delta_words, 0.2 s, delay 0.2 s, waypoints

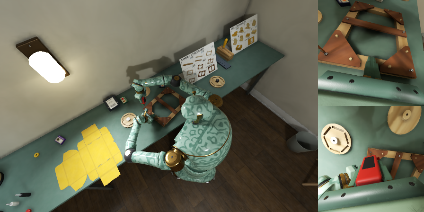R -237 1033 686, -1 100 0, 40 1 92, 42. L -154 1186 602, 52 65 55, 72 1 -70, 0. Base. Camera 1999, -8 86 51, 100 9 0

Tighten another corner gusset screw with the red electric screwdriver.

R left 1 tipaway 0 close 10 L down 4 tipnear 1 B500500500
